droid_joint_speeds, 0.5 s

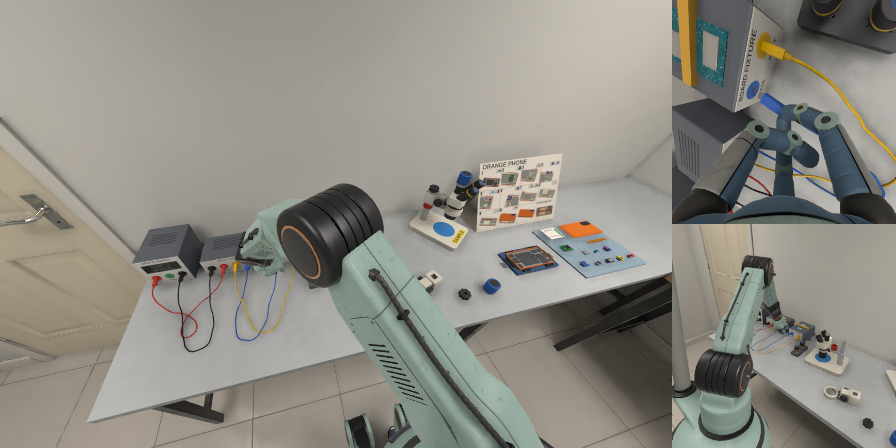R joints -33 43 87 -46 30 -99, 550 297 834, 42 -7 -91, -89 16 -42, 10, tips 0 27 99, 6 2 145, -5 3 145. Torso joints 247. Base. Camera 54 192 1498, 70 -16 -70, -22 -98 0

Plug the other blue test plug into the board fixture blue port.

[0.06, 0.02, 0.06, -0.02, -0.21, -0.27, 0.94, 0.000, 0.000, 0.000, 0.000, 0.000, 0.000, 0.000, 0.000, 0.000, 0.000, 0.000, 0.000, 0.000]
